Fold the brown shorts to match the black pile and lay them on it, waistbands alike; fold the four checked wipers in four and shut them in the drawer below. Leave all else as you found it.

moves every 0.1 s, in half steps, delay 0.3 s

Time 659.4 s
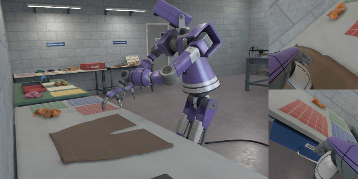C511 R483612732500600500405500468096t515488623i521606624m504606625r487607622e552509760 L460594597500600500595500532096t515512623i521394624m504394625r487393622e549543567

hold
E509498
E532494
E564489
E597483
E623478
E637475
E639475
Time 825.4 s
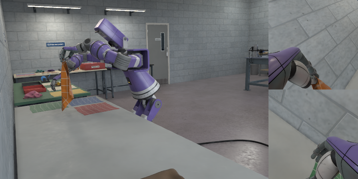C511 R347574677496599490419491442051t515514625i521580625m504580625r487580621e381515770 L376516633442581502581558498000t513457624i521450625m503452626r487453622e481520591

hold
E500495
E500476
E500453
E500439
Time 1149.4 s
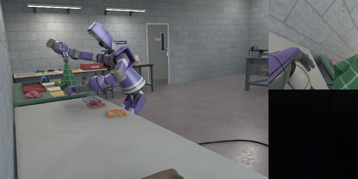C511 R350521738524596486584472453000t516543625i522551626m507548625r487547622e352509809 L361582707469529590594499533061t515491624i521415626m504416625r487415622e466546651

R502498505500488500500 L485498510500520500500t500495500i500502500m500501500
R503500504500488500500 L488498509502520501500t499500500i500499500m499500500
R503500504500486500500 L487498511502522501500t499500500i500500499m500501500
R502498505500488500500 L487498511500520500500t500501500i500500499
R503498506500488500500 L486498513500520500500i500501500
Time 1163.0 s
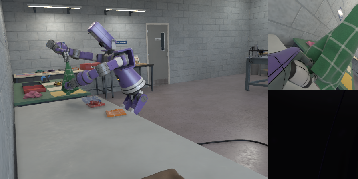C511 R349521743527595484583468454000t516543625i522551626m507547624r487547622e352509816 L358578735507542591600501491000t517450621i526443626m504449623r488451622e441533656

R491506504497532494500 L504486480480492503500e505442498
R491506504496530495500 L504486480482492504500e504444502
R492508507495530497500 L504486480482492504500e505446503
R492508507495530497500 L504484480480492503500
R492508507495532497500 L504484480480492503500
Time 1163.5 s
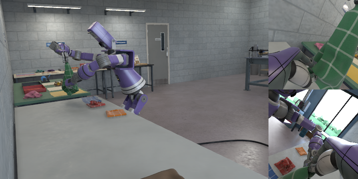C511 R347523743525593474564463432000t517543625i522552626m507547624r487547622e353513828 L359575729498558582600504500000t517450621i526443626m504449623r488451622e443517655

R493508505492532498500 L504482477480492503500
R492510507492532498500 L504482475480492503500
R490510506492530498500 L504482475482492504500
R490512506492530498500 L504482477482492504500
R492512507494532499500 L504482477480490503500
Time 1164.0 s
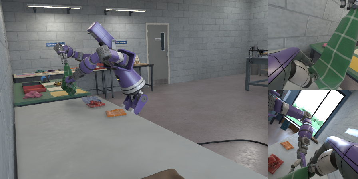C511 R345525744518591462541458419000t517543625i522552626m507546624r487547622e357516842 L360571722490571570599508507000t517450621i526443626m504449623r488451622e445503657

R492512507494530499500 L503482479480490503500e509454516
R492512507494532499500e524500540 L503480479482492504500e510460515
R492514507495532497500e525498538 L503480479483492502500e509460516
R493512505492530498500e523500533 L500480479480492503500e508462518
R493514505492530498500 L501480482480492503500e508464518
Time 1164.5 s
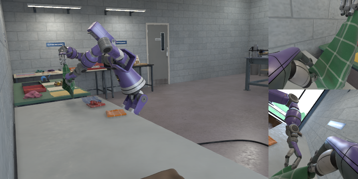C511 R341528746507588453516452414000t517543625i522552626m507545624r487547622e363518853 L360566715481581555598513514000t517450621i526443626m504449623r488451622e448491660

R493514505495532497500 L501478485480492503500m500506497e508466518
R494512503499530497500 L500476487480492503500e508466518
R494512503504530497500 L500478487480490503500e506470519
R494512503505532498500 L500476487482490504500i494523490e507474517
R495514502505532498500 L500476488482490504500e505476516
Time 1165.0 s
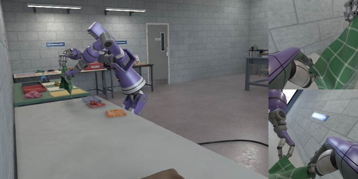C511 R339532747494585448489448415000t518543625i522552626m507545623r487547622e369518860 L361561709475589538596519519000t517450621i526443626m504449623r488451622e451481665

R495512502505532498500 L499474490480492503500e505478516
R493512501506532497500 L499474490480492503500i498524489e504482514
R493514501506530497500i497475488 L500474491480490503500e505490507
R493514501505532498500 L499472490479490505500e505494503
R495514502505532498500 L499472493480492503500e504498502
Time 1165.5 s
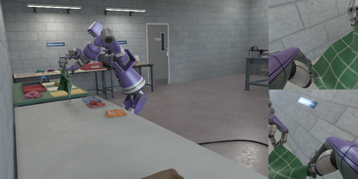C511 R337535748482588456464452420000t518544625i522553626m507545623r487547622e369516861 L360554705470593520594526523000t516450620i521443626m503449623r488451622e452475669

R495512502504530497500 L498472495482492504500e501496503
R493512501504530497500 L498472495482492504500e498496504
R494512499505526498500 L497474496485492503500e496498503
R498512499505522498500 L497480496487494502500e495500502
R497508501503516499500 L499486497490496501500e496500503
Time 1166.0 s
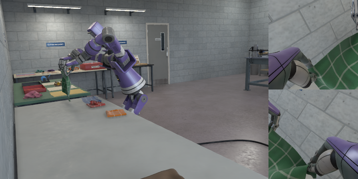C511 R335539749473590466441457432000t519544625i522553626m507544623r487547622e366514856 L360547702465594500591534526000t516450620i522443626m503449623r488451622e453474670

R497504501503508499500 L500492500495498502500
L500498500
hold
hold
hold
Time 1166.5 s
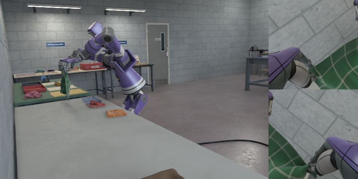C511 R334541749470591473431460440000t519544625i522553626m507544623r487547622e364513852 L360542701464593490589538526000t516450620i522443626m503449623r488451622e452474670

hold
hold
hold
hold
hold
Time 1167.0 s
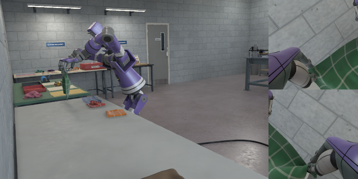C511 R334541749470592474431460440000t519544625i522553626m507544623r487547622e364513852 L360542701464593490589538526000t516450620i522443626m503449623r488451622e452474670

hold
hold
hold
hold
hold
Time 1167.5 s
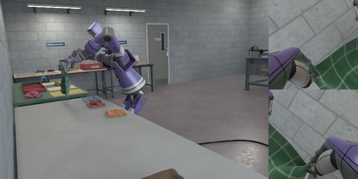C511 R334541749470592474431460440000t519544625i522553626m507544623r487547622e364513852 L360542701464593490589538526000t516450620i522443626m503449623r488451622e452474670

hold
hold
hold
hold
hold
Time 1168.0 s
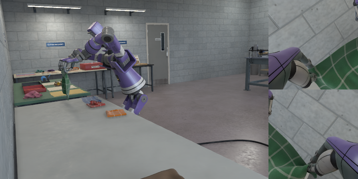C511 R334541749470592474431460440000t519544625i522553626m507544623r487547622e364513852 L360542701464593490589538526000t516450620i522443626m503449623r488451622e452474670

hold
hold
hold
hold
hold
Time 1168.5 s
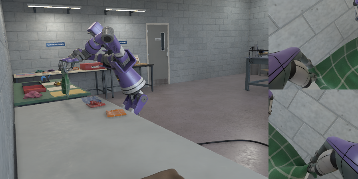C511 R334541749470592474431460440000t519544625i522553626m507544623r487547622e364513852 L360542701464593490589538526000t516450620i522443626m503449623r488451622e452474670

hold
hold
hold
hold
hold
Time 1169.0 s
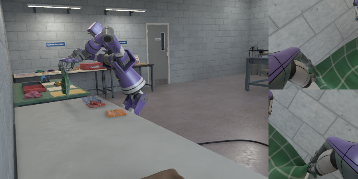C511 R334541749470592474431460440000t519544625i522553626m507544623r487547622e364513852 L360542701464593490589538526000t516450620i522443626m503449623r488451622e452474670

hold
hold
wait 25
R500500500500502500500 L501500498501498498500e499504497
R500500500501504498500 L502500496501496498500e499508493
R500502500502506496500 L503502495499494497500e498510492
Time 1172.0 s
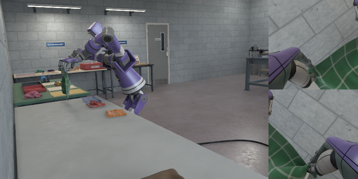C511 R334541749470592474431460440000t519544625i522553626m507544623r487547622e364513852 L360542701464593490589538526000t516450620i522443627m503449623r488451622e452474670

R500500500502508496500 L504502493500494496500e498510492
R500500500502508496500 L503502490503492495500e499508493
R501500498504508497500 L503502490502492496500e498508495
R499502497504508497500 L504504493502492496500e497510494
R498500499502508496500 L504502493500492496500e497510494
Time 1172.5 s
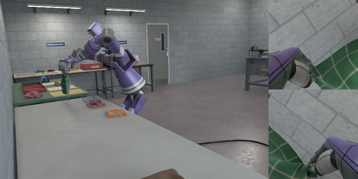C511 R334541749471593476427462443000t519544625i522553626m507544623r487547622e362512850 L360543700468594489589534531000t516450620i522443627m503449623r488451622e452476668

R500500500502506496500 L503502495500494496500e497510494
L502502496
L502500496501498498500
hold
hold
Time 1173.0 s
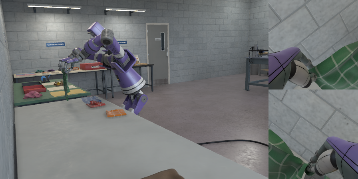C511 R334542749472594480423465447000t519544625i522553627m507544623r487547622e361511847 L361544698471595488588531536000t516450620i522443627m503449623r488451622e451479667

hold
hold
hold
hold
hold
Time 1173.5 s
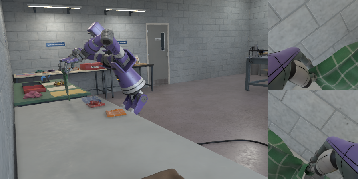C511 R334542749472594480423465447000t519544625i522553627m507544623r487547622e361511847 L361544698472595488588530537000t516450620i522443627m503449623r488451622e451479667

hold
hold
hold
hold
hold
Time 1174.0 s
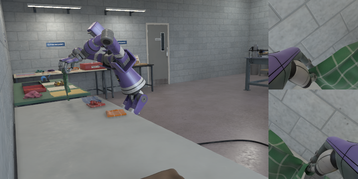C511 R334542749472594480423465447000t519544625i522553627m507544623r487547622e361511847 L362544698472595488588530537000t516450620i522443627m503449623r488451622e451479667

hold
hold
hold
hold
hold
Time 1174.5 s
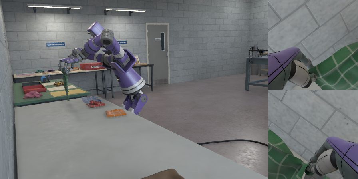C511 R334542749472594480423465447000t519544625i522553627m507544623r487547622e361511847 L362544698472595488588530537000t516450620i522443627m503449623r488451622e451479667

hold
hold
hold
hold
hold
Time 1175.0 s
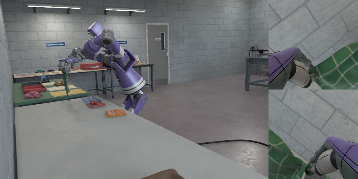C511 R334542749472594480423465447000t519544625i522553627m507544623r487547622e361511847 L362544698472595488588530537000t516450620i522443627m503449623r488451622e451479667

hold
hold
hold
hold
hold
hold
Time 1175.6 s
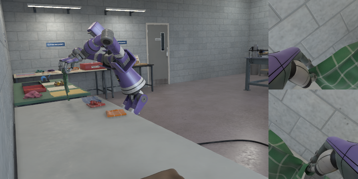C511 R334542749472594480423465447000t519544625i522553627m507544623r487547622e361511847 L362544698472595488588530537000t516450620i522443627m503449623r488451622e451479667

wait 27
R489500494500502500500 L491500495499500502500e493514492
R479500488501502503500 L482500490498498504500e489522487
R469502481499502506500 L473500483496498507500e484528487
R462502477496502507500 L466500479495498509500e483534486
R457500474496504507500 L460500478495498509500e478538486
R454502472498504508500 L458500477495498509500e477540488
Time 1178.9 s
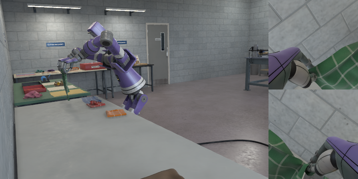C511 R330542746470593480423464448000t519544625i522553627m507544623r487547622e360511845 L358544696470594486587533537000t516450620i522443627m503449623r488451622e449483665

R452502471498502508500 L455500473495498509500e478536490
R452504471496502507500 L455502473494498511500e478530495
R451502473495504509500 L454500475494498511500e477520501
R453502474497504510500 L454500475494498511500e477514505
R453502474497502510500 L454500475494496511500
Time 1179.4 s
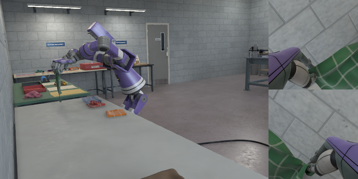C511 R317542738463590478424457451000t519544625i522553626m507544623r487547622e356512837 L346543689463591481583542537000t516450620i522443626m503449623r488451622e443492662

R452504471495502509500 L454502475494496511500
R448504469495502509500 L451500473495498509500
R446504470495500509500 L448500469495500509500
R442504468495500509500 L442504468495500509500e471518511
R439506466495500509500 L439506466494500511500e469516515
